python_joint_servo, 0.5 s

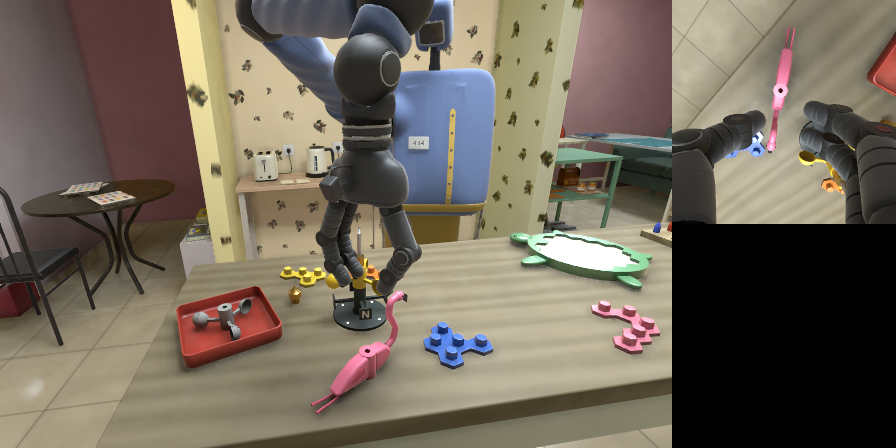R joints 120 21 -124 76 -76 32 -97, 918 -180 166, 0 0 -100, -54 -84 0, 37, tips 0 -31 177, 15 29 178, -15 29 178. Torso joints 786. Camera 1355 -154 403, -93 -14 -34, -14 99 -4
arm.servo_j([2.100, 0.368, -2.160, 1.332, -1.324, 0.555, -1.688])
arm.gripper.move(0.037)
arm.move_thumb(0.000, -0.031, 0.177)
arm.move_index(0.015, 0.029, 0.178)
arm.move_middle(-0.015, 0.029, 0.178)
torso.move(0.786)

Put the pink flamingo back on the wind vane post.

arm.servo_j([2.069, 0.363, -2.160, 1.310, -1.304, 0.540, -1.578])
arm.gripper.move(0.038)
arm.move_thumb(0.000, -0.031, 0.176)
